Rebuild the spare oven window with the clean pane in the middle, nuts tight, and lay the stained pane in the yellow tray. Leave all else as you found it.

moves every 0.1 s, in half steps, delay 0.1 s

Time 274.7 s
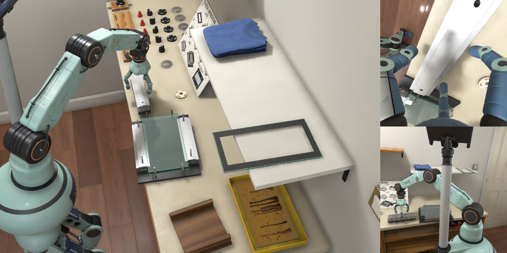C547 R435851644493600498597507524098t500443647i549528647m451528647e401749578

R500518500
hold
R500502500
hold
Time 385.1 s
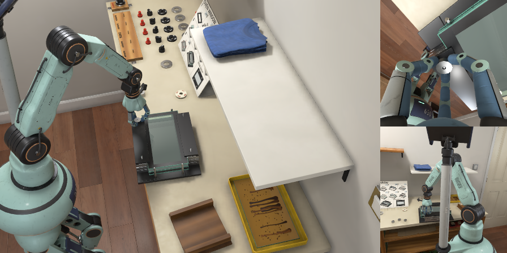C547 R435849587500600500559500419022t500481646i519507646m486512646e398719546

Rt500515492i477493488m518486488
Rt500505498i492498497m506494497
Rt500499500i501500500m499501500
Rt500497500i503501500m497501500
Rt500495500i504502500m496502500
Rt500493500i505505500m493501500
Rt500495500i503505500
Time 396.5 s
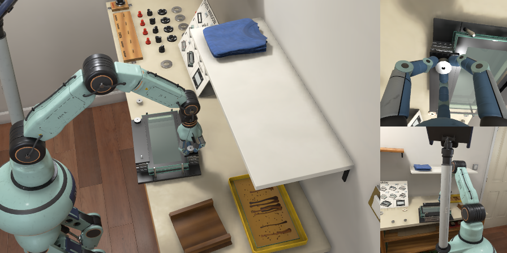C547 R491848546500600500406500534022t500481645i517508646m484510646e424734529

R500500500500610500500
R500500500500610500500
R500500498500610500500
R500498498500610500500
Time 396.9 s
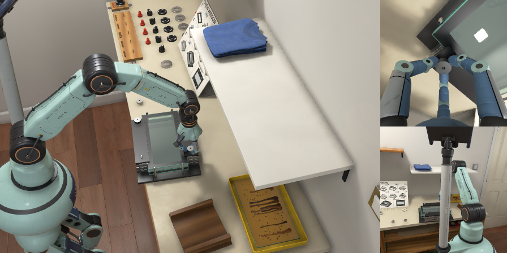C547 R491848546500600500462500592022t500481645i517508646m484510646e423734529

R500498498500610500500
R500500500502608500500t500519490i475486484m524484484
R500500500502610500500
R500498498500610502500
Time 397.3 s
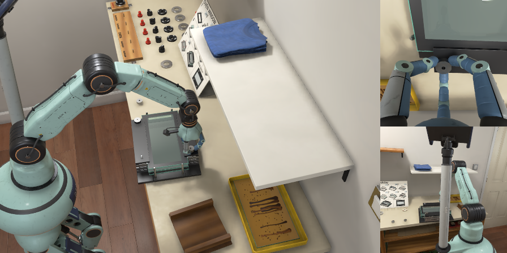C547 R492848546500600500542500591022t500481645i517508646m484510646e423734529

R500498500500608502500
R500500500500610500500
R498498499500608500500
R498498500500610500500
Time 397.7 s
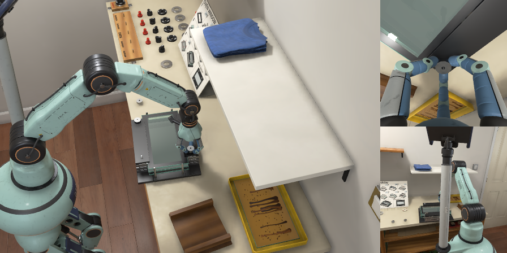C547 R492848546500600500595500531022t500481645i516509646m484509646e424734529

R500500500500608500500
R498498500500610500500
R498498500500610500500
R500498500500608500500
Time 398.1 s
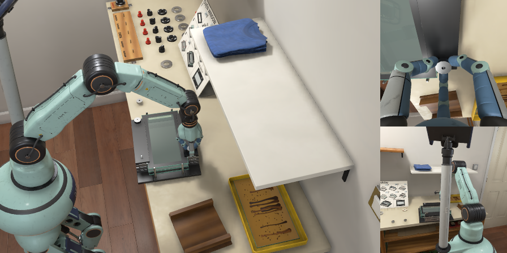C547 R492848546500600500591500460022t500481645i516509646m484509646e424734529

R500498500502608500500
R500498500500610500500
R500498500500610500500
R500498502500608500500
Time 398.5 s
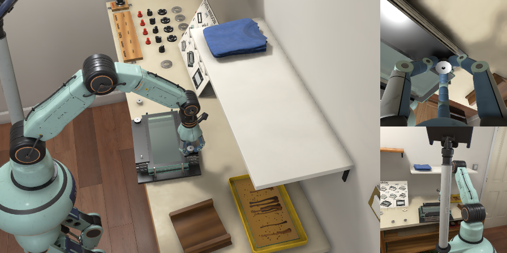C547 R492848546500600500522500402022t500481645i516509646m484509646e424734528

R500498500500610500500
R500498500500608500500
R500498500500610500500
R500498500500602500500
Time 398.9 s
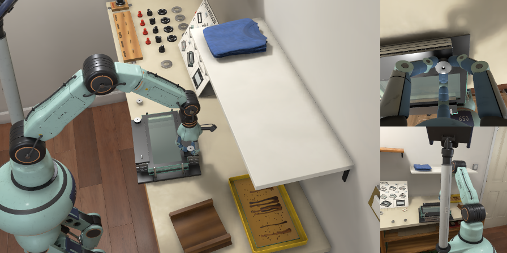C547 R492848546500600500444500417022t500481645i516509646m484509646e424734528

R500498500500564500500
hold
R500498500500504500500
hold
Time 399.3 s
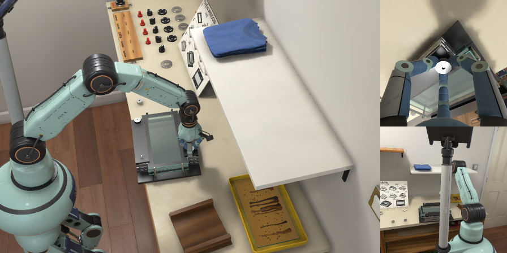C547 R491848546500600500411500454022t500481645i516509646m484509646e424734528

hold
Rt500515493i480490489m518488490
R500498500500490500500t500505498i493496497m506496497
R500498500500452498500t500499500i501500500m499500500
R500500500500412498500t500497500i503501500m498502500
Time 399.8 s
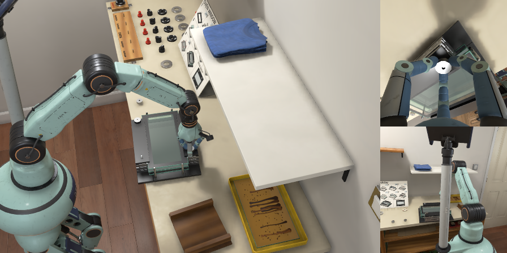C547 R492848546500600500412500452023t500480646i516509646m483509646e424734528

R500500500500394500500t500496500i504501500m497503500
R500500500498392500500
R500500500500390500500
R500500500500390500500t500499500i503502500m498501500
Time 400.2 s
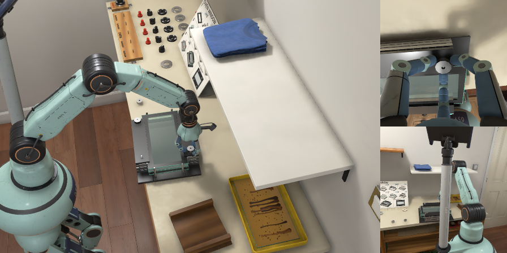C547 R492848546500600500467500406031t500476646i520511646m480512646e423734529

R500500500500390500500t500499500
R500500500500390500500t500498501
R500500500500390500500
R500500500500390500500
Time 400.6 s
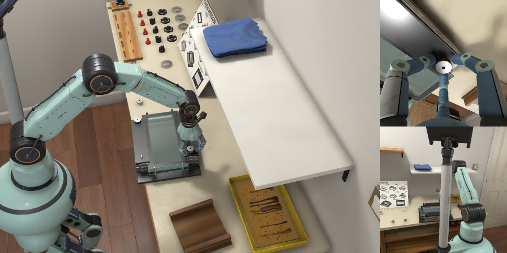C547 R492848546500600500538500408035t500475646i522512646m478513647e423734528

R500500500500392500500
R500500500500390500500
R500500500500390500500
R500500500500390500500
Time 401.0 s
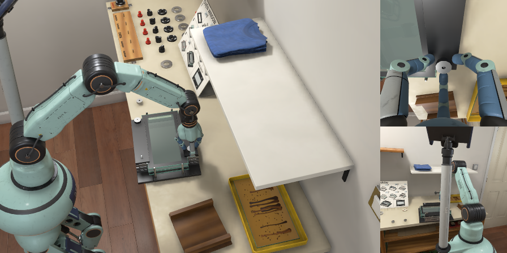C547 R491848546500600501597500476036t500474647i523513646m478513647e423734528

R500500500498390499500
R500500500498390499500
R500500500500392500500
R500500500500390500500
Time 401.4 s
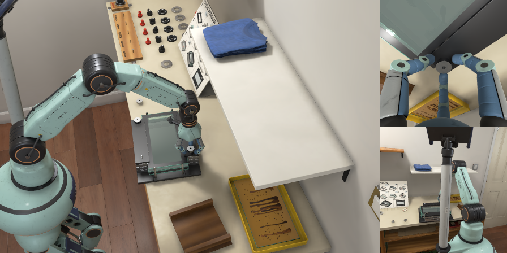C547 R491848546500600500584500555036t500474647i523513646m478513647e423734529

R500500500500392500500
R500500500500390500500
R500500500498392500500
R500500500498390500500
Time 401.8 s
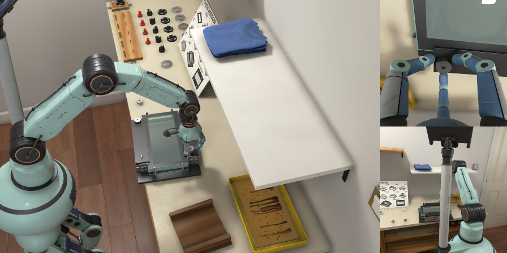C547 R491848546500600500516500599036t500474647i523513646m478513647e424734528

R500500500500390500500
R500500500500390500500
R500500500500390500500
R500500500500390500500
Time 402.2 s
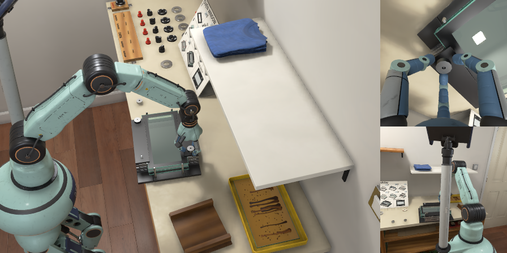C547 R492848546500600500438500578036t500474647i523513646m478513647e424734529

R500500500500390498500
R498500500500398498500
R498500500500438500500
hold
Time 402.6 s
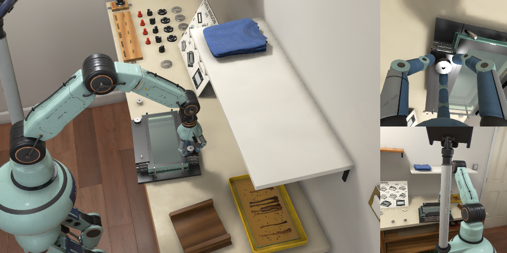C547 R491848546500600500400500509036t500474647i523513646m478513647e423734529

R502500500500498500500
hold
Rt500506500i496498500m504498500
hold
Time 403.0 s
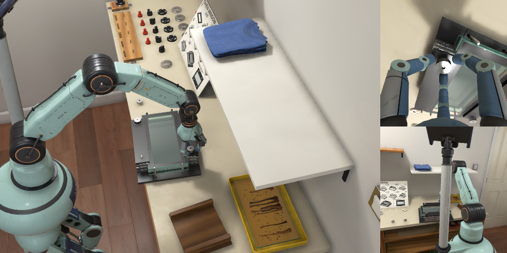C547 R492848546500600500400500499036t500474647i523513646m478513647e423734529

R500500500500502500500t500506500i496498500m504498500
Rt500506500i496498500m504497500
R500500500500510500500t500501499i496498500m504497500
R500500500500548500500t500502499i499500500m501499500
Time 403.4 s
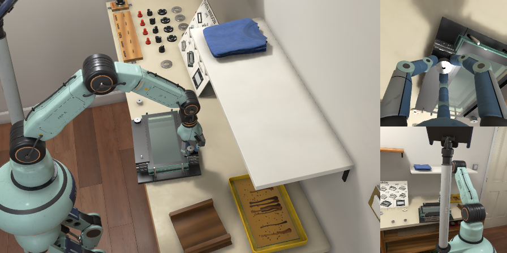C547 R492848546500600500400500501026t500480648i519511647m482511647e423734529

R498502500500588500500t500510496i490494495m511494495
R500502500500604500500t500519492i480489489m520488488
R500500500500608500500t500524488i473486483m526484482
R500500500500610500500
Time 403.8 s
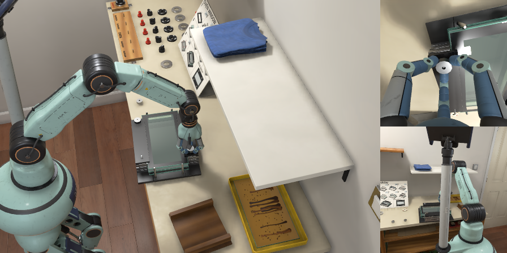C547 R492848546500600500415500552023t500481647i518509646m483511647e423734529

R498500500500608500500i475486483
R498500500502610500500
R500500500502610500500
R500500500500610502500
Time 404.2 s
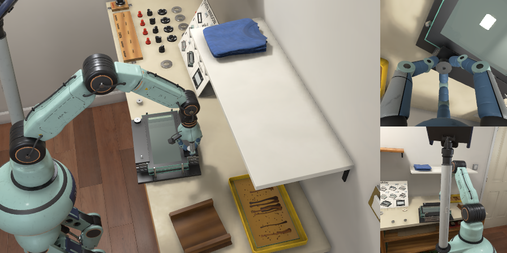C547 R491849546500600500491500600022t500482647i516510646m483510646e423734529

R500500500500610502500
R500500500502608500500
R500500500502610500500
R500498500500610500500
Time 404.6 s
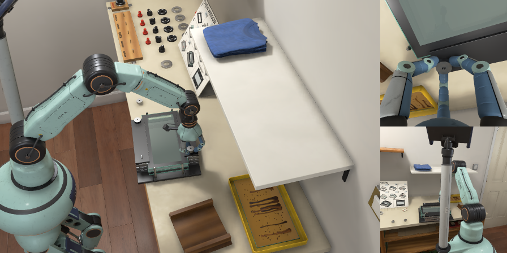C547 R491849546500600500567500575022t500482647i516510646m483510646e424734528

R500498500500610500500
R500500500500608500500
R502500500502608500500
R502498500502610500500
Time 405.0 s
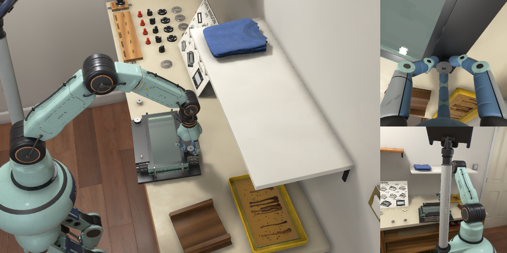C547 R491849546500600500600500501022t500482647i517510646m483510646e424734529

R500498500500610500500
R500500500500610500500
R500498500500608500500
R500498498500610500500
